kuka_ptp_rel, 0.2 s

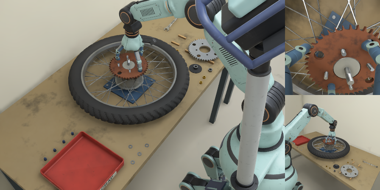R joints -2 31 80 -1 58 -93, 555 19 130, 0 -1 -100, -9 100 -1, 113, tips 0 -57 148, 61 33 147, -60 31 147. Torso joints 194. Base. Camera -168 777 1083, 44 -49 -75, -76 -66 -1

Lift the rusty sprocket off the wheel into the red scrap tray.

PTP_REL {A1 -0.15, A2 -0.21, A3 -0.35, A4 -0.03, A5 0.55, A6 0.16}
GRIP(97.9)
